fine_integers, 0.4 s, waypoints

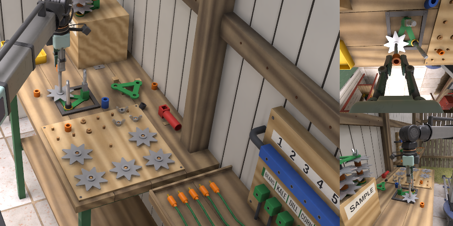R 668 -495 107, 0 0 -100, -100 -1 0, 21. Base. Camera -866 -1 1184, 67 -41 -62, -46 -88 10
66849,-49469,10678,-22282,22079,8,2071,0,0,0

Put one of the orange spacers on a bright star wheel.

66911,-49494,6150,-22374,22118,-163,927,-27,2,0
